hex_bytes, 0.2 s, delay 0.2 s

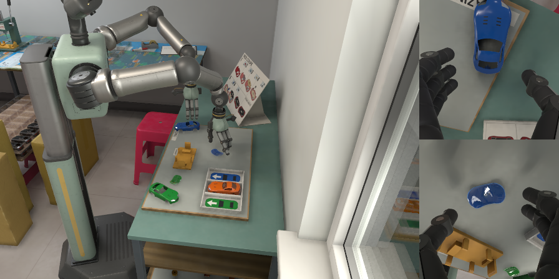R 51 921 1354, -2 100 -6, 60 -4 -80, 84, tips 0 -52 145, 23 50 146, 0 50 147, -23 102 129. L -83 884 1596, 0 100 -3, -15 3 99, 86, tips 0 53 145, 23 -51 146, 0 -51 146, -23 -51 146. Base. Camera 995, 1 55 83, 100 -2 0

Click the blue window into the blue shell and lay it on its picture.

7F67EF8C07FC7FF7E26CD8008008008007DE8008007E4800800800800800800800800800800521800800800800800800800800800800800800800800800
